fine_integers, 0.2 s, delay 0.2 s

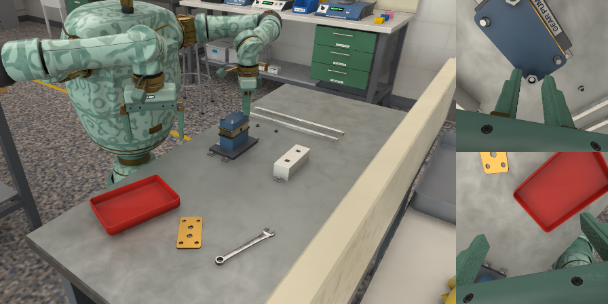R 454 -241 214, 1 0 -100, -67 -75 0, 110. L 426 163 130, -1 0 -100, -67 74 1, 25. Base. Camera 1075 -732 629, -54 67 -51, 78 63 0
45427,-24098,21372,-29342,11200,-111,11000,42602,16268,12990,11342,-29213,-84,2518,0,0,0

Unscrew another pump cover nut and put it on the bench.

45422,-24104,21368,-29344,11201,-109,11000,42544,16266,12939,-3486,-31166,-8,2518,15,19,-3
